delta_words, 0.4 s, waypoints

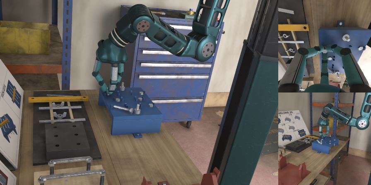R -52 357 826, -1 100 0, 98 1 -19, 9, tips 0 -12 152, 11 7 152, -12 7 152. Base. Camera 442, 5 40 92, 99 -13 0

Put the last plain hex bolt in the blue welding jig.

R down 1 tipaway 0 open 7t500495500i503502500m497502500 B500500500
